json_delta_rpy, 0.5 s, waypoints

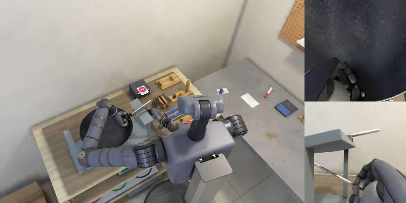R 516 91 93, 46 69 -56, 81 -7 58, 0, tips 18 42 105, 19 56 107, 7 45 63, -11 43 56, -22 42 51. L 471 211 168, 21 -82 -52, 58 -33 75, 4, tips 17 -33 106, 18 -61 108, 6 -43 74, -10 -40 66, -21 -39 59. Base. Camera -417 386 1478, 58 -22 -78, -33 -94 2

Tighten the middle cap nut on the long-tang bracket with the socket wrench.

{"right": {"position": {"x": -0.2, "y": 1.0, "z": -0.2}, "rotation": {"roll": 0.5, "pitch": -3.0, "yaw": -2.0}, "thumb": {"thumb_x": 4.9, "thumb_y": 22.9, "thumb_z": -17.0}, "index": {"index_x": 9.0, "index_y": -30.0, "index_z": -31.0}, "ring": {"ring_x": 0.7, "ring_y": -0.7, "ring_z": -0.5}, "little": {"little_x": 0.8, "little_y": -0.9, "little_z": 0.1}}, "left": {"position": {"x": 0.2, "y": -0.5, "z": 0.1}, "rotation": {"roll": 0.0, "pitch": 0.0, "yaw": -0.5}, "thumb": {"thumb_x": 0.1, "thumb_y": -0.3, "thumb_z": 0.2}, "index": {"index_x": -0.1, "index_y": -0.2, "index_z": 0.2}, "middle": {"middle_x": 0.0, "middle_y": -0.4, "middle_z": -0.7}, "ring": {"ring_x": 0.0, "ring_y": -1.0, "ring_z": -0.5}, "little": {"little_x": -0.2, "little_y": 0.0, "little_z": 0.4}}, "base": {"forward": -0.1, "left": -0.1, "turn_left": 0.0}}
